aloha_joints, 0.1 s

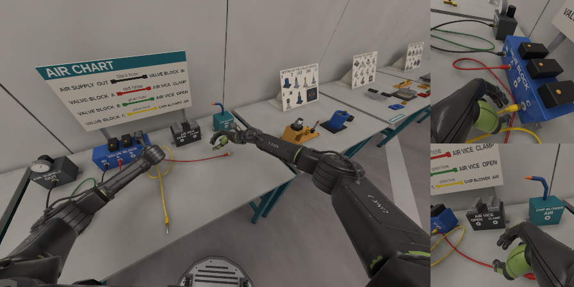R joints 69 18 -87 57 -70 26 -163, 624 39 103, -18 68 -71, 97 25 0, 28, tips 15 25 124, 24 68 125, 6 68 125, -10 40 66, -22 39 60. L joints 36 39 -47 87 7 -95 173, 560 387 51, 73 17 -67, 47 -83 31, 18, tips 15 -30 124, 24 -63 126, 7 -63 125, -10 -40 66, -22 -39 59. Torso joints 456. Base. Camera 106 6 628, 71 4 -70, 5 -100 0
[0.635, 0.676, -0.827, 1.527, 0.121, -1.666, 3.012, 0.19, 0.015, -0.030, 0.124, 0.024, -0.063, 0.126, 0.007, -0.063, 0.125, -0.010, -0.040, 0.066, -0.022, -0.039, 0.059, 1.212, 0.319, -1.525, 0.998, -1.220, 0.455, -2.848, 0.29, 0.015, 0.025, 0.124, 0.024, 0.068, 0.125, 0.006, 0.068, 0.125, -0.010, 0.040, 0.066, -0.022, 0.039, 0.060, 0.456, 0.000, 0.000, 0.000]

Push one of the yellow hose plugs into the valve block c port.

[0.613, 0.665, -0.797, 1.526, 0.099, -1.663, 2.995, 0.11, 0.015, -0.034, 0.124, 0.024, -0.057, 0.126, 0.007, -0.058, 0.125, -0.010, -0.041, 0.066, -0.021, -0.039, 0.059, 1.210, 0.319, -1.524, 0.996, -1.219, 0.454, -2.850, 0.29, 0.015, 0.025, 0.124, 0.024, 0.068, 0.125, 0.006, 0.068, 0.125, -0.010, 0.040, 0.065, -0.021, 0.039, 0.060, 0.457, 0.000, 0.000, 0.000]
